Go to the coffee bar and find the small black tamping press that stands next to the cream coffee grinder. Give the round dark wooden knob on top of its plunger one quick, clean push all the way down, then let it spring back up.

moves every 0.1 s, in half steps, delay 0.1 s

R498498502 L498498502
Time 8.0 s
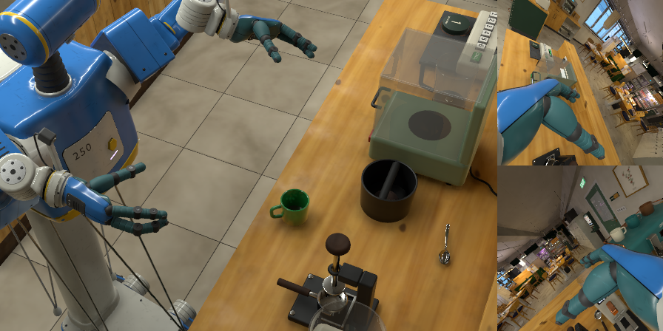C548 R455734442590518539540502408096t515488623i521606624m504606625e326747419 L519742540567519428438461432096t515512623i521394624m504394625e481750632

Lt507496501i500497499m500499500
Lt537474501i501491496m500491499
Lt557443487i503475486m500478495
Lt549419466i505470479m500462483
Lt509413453i504473478m500465480
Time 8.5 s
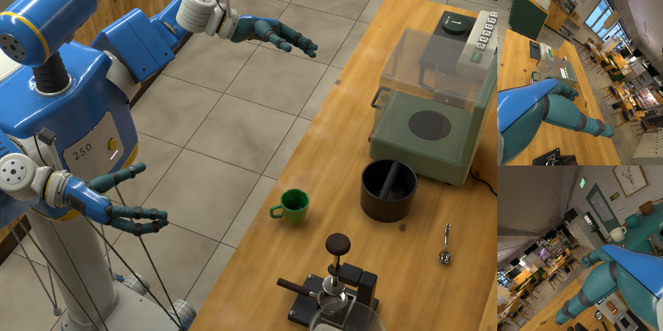C548 R455734442590518539540502408096t515488623i521606624m504606625e326746419 L519742540567519428438461432088t554487623i522384620m504383624e481750632

Lt485440464m500479484
Lm500492492
Lt487491496m500497497
Lt493496499
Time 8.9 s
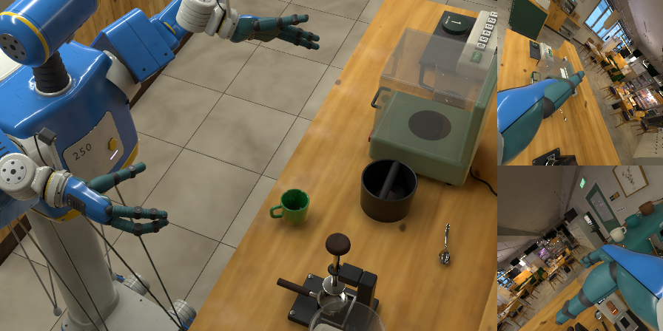C548 R455734442590518539540502408096t515488623i521606624m504606625e326746419 L519742540567519428438461432031t563401577i526360602m504350606e481750632

L502504494504502498500t495497500m500497496e540540476
L510514484512506494500i501497496e589600429
L518524472520508494500m501500500e591606419
L528542454530510490500t499499499e548548448
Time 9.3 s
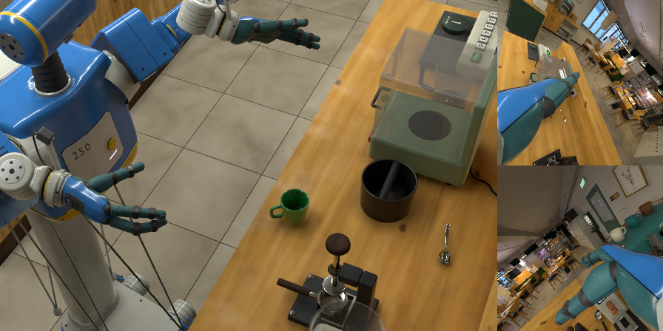C548 R454734442590517539539502408096t515488623i521606624m504606625e326746419 L519743538566520427435465432029t556397576i526360601m504346601e490759626

L534558438542514484500t501500499e518500474
L534566434548516480500t501500499e518500472
L531568432550518480500t500500499
L533570428550518482500
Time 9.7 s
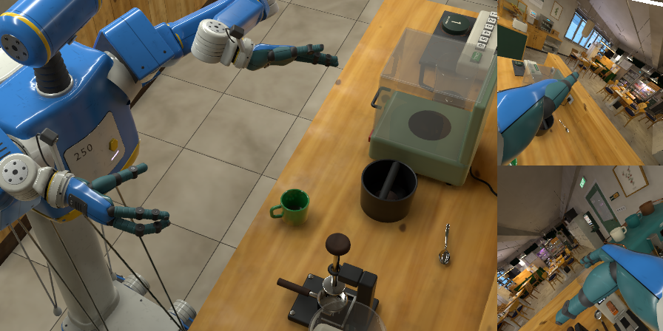C548 R455734442590518539539503408096t515488623i521606624m504606625e326747419 L526753528562532429428487432028t556396575i527360601m505346602e497765617

R498498500 L535576424552520482500
L535578426550520482500
L533576428550518482500
L526570434546516484500e522506448
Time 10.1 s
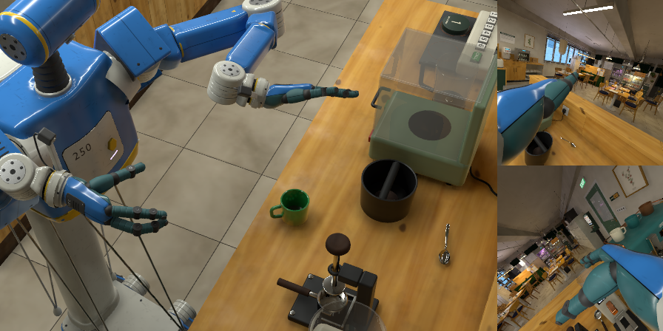C548 R454734442590518539539502408096t515488623i521606624m504606625e326747419 L533770513558550436420521444028t556396574i527360601m505346602e503771607

L516560442538516486500e514454454
L512556448534514486500e510412452
L512556452536514488500e506400440
L512558450538514488500e501408424
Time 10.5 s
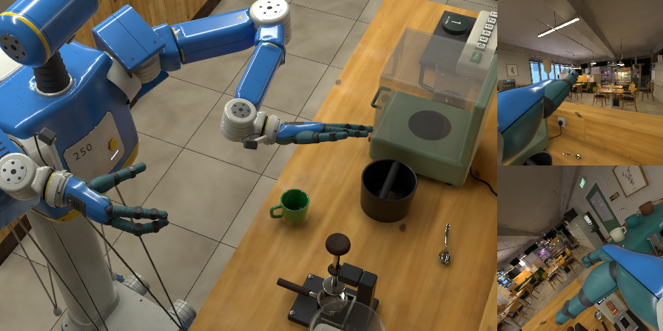C548 R455734442590518539539502408096t515488623i521606624m504606625e326747419 L539786498558562448419547466028t556396574i527360601m505346602e506763596

L514564448540514488500e497420406
L512576442544514486500e495440388
L508582438546516484500e493466382
L500580440546516484500e491490388
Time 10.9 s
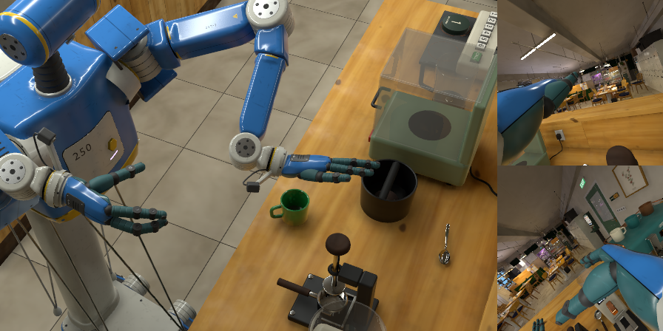C548 R454734442590518539539502408096t515488623i521606624m504606625e326747419 L542801487560570461422562490028t556396574i527360601m505346602e506747576

L496570448542514486500e489504402
L492556462532512488500e489512424
L492540476522508492500e492514448
L494520490512504496500
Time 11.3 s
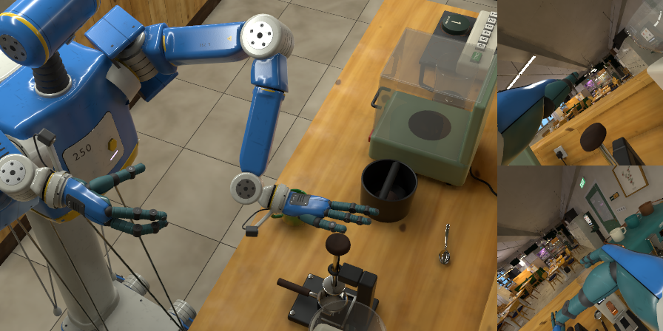C548 R454734441590518539539503408096t515488623i521606624m504606625e326747419 L542816476565572476430569518028t556396574i527360601m505346602e504746556

hold
Li500497496
hold
hold
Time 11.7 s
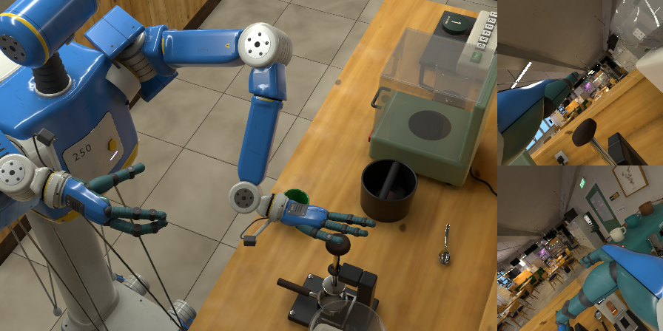C548 R454734442590518539539503408096t515488623i521606624m504606625e326747419 L541819474566572479432569523028t556396574i527360601m505346602e504747552

hold
L498498504
L498496506
hold
hold
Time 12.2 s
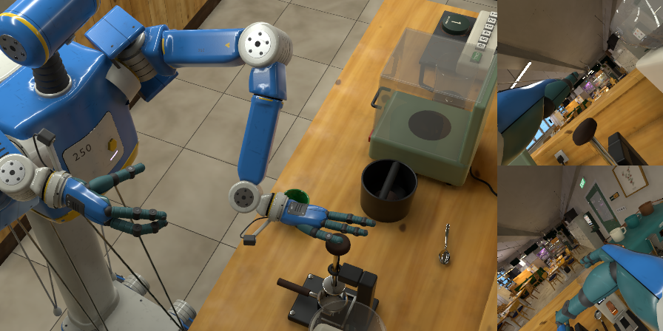C548 R454734442590518539540503408096t515488623i521606624m504606625e326747419 L541819474566572479431569523028t556396574i526360601m505346602e504747553

hold
L520526500e496506480
L540556496e490516454
L542578496e488530442
L530588498e488544442
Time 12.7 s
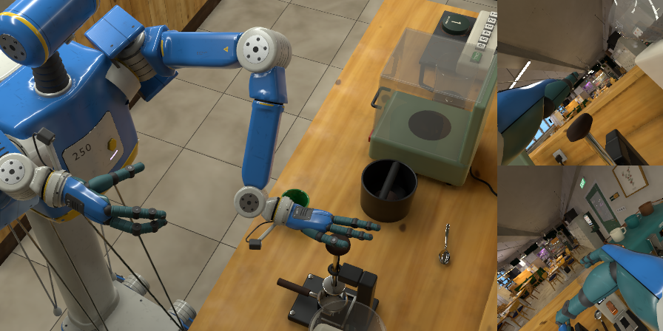C548 R454734442590518539539502408096t515488623i521606624m504606625e326747419 L544823474566572479431569523028t556396574i526360601m505346602e503749548

L516596500e486556442
L506596502e486562450
L500594504e486570456
L500590504e486570464
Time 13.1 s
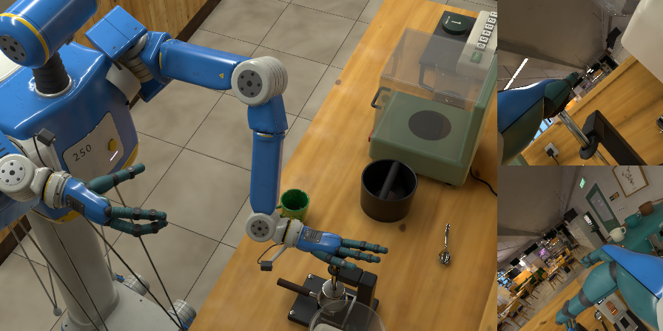C548 R454734442590518539539503408096t515488623i521606624m504606625e326747419 L550844473566572478432569523028t556396574i526360601m505346602e500759537

L500574504e488558474
L500556504
L500540506
L500536506
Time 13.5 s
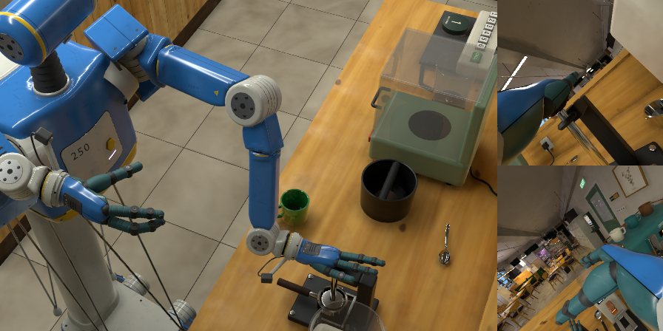C548 R453734442590517539540502408096t515488623i521606624m504606625e326747419 L550854473566572478432569522028t556396574i526360601m505346602e498767532

L502514504t501500500
L502482504
L504440504t500499500
L502408504
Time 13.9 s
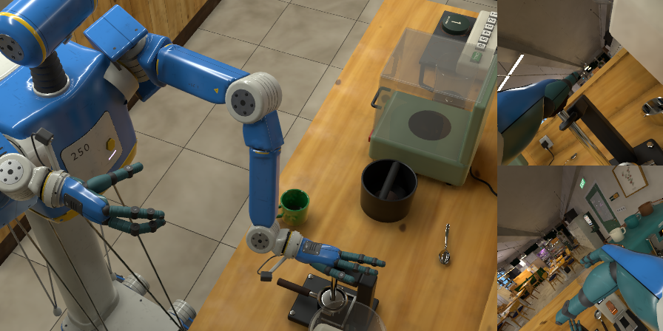C548 R454734442590517539540502408096t515488623i521606624m504606625e326747419 L549854473564574479430567523029t557397574i526360601m505346602e498764533

L500394506t498499500
L496390508t497499501
L482390512t499500501
L464392514t501500500
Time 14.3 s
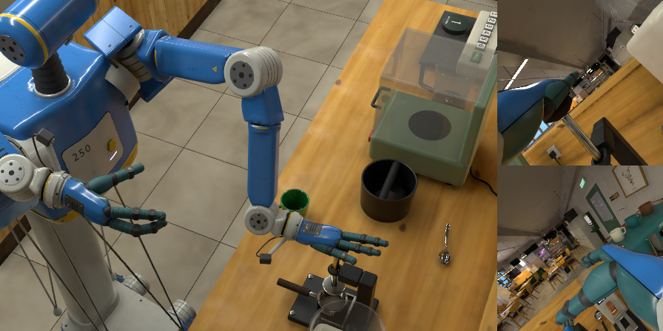C548 R454734442590517539540502408096t515488623i521606624m504606625e326747419 L549835473565573479431569523028t557396574i526360601m505346602e497747537

L446402520e474414526
L432410525t499500500e470420524
L424428527e472434522
R498498502 L426446527e476450518
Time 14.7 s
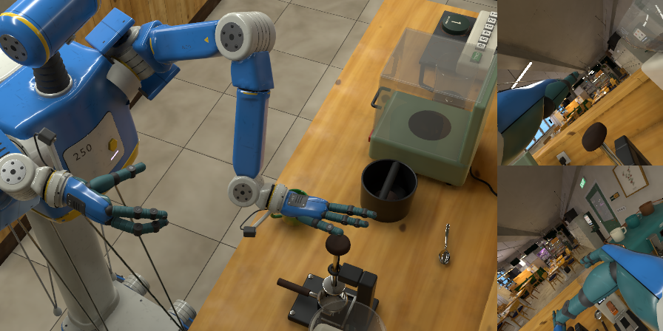C548 R455734442590518539540502408096t515488623i521606624m504606625e326747419 L539812477566572478431569523028t556396574i526359601m505346602e492729543

L454470516e484472508
L484488508
hold
hold
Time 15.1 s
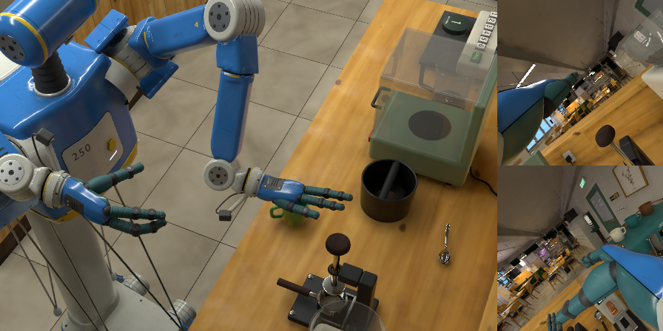C548 R454734442590517539540502408096t515488623i521606624m504606625e326747419 L529805480566572478431569522028t555396574i526359601m505346602e489722546

hold
hold
hold
hold
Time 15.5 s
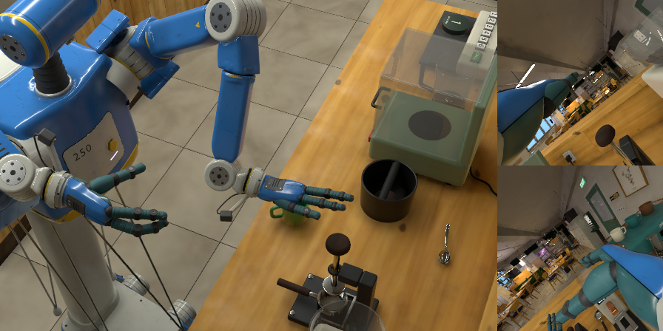C548 R455734442590518539540503408096t515488623i521606624m504606625e326747419 L530805480566572479431569522028t555396574i526359601m505346602e489722546

hold
hold
hold
hold
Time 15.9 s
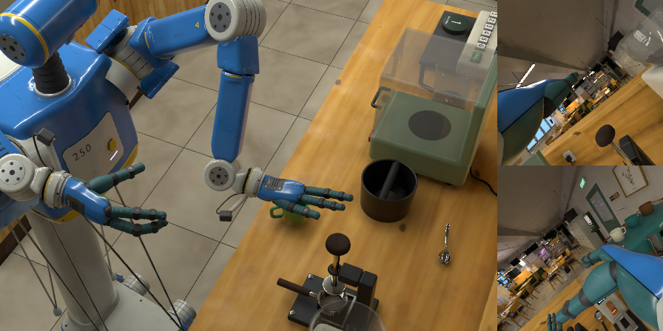C548 R454734442590518539540502408096t515488623i521606624m504606625e326747419 L529805480566572479431569522028t555396574i526359601m505346602e489722546

hold
hold
hold
hold
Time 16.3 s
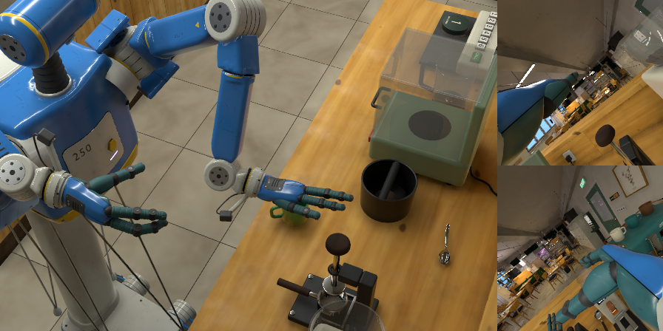C548 R454734442590518539540502408096t515488623i521606624m504606625e326747419 L529805480566572479431569522028t555396574i526359600m505346602e489722546

hold
hold
hold
hold
hold
hold
hold
hold
hold
hold
hold
hold
hold
hold
hold
hold
hold
hold
hold
hold
hold
hold
hold
hold
hold
hold
hold
hold
Li500497497
hold
hold
Li500498498
hold
hold
Li500499499
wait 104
done
